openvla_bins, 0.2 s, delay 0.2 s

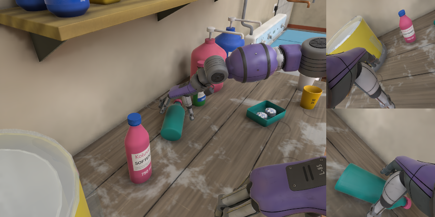R 48 19 856, -7 81 58, -95 -23 21, 96, tips 15 -12 123, 21 102 125, 4 107 126, -12 107 122. L 144 159 320, 3 83 56, 96 13 -24, 96, tips 15 12 123, 21 -106 124, 4 -106 125, -13 -107 122. Camera 547, -3 -83 -55

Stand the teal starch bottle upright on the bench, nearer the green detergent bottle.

128 130 129 128 128 128 224 128 129 128 128 128 128 128 127 128 128 125 128 128 128 128 128 128 128 255 128 128 128 128 128 128 128 128 128 128 128 128
